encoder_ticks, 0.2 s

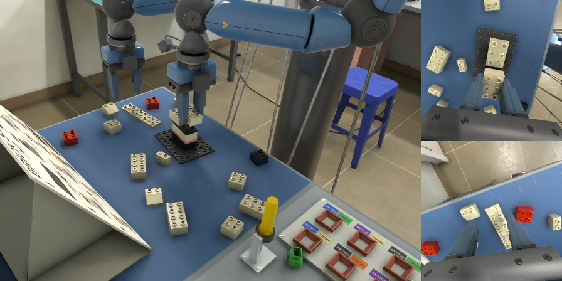R joints 16 -13 99 0 -86 -97, 339 -290 61, 0 0 -100, -99 17 0, 52. L joints -48 0 93 0 -94 128, 321 -51 103, 0 0 -100, -99 16 0, 31. Torso joints 820. Base. Camera 785 457 539, -58 -55 -59, -72 69 7
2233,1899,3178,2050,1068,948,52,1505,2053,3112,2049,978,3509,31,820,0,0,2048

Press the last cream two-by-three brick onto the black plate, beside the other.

2233,1900,3177,2051,1068,948,52,1506,2053,3091,2049,999,3508,0,820,0,0,2048
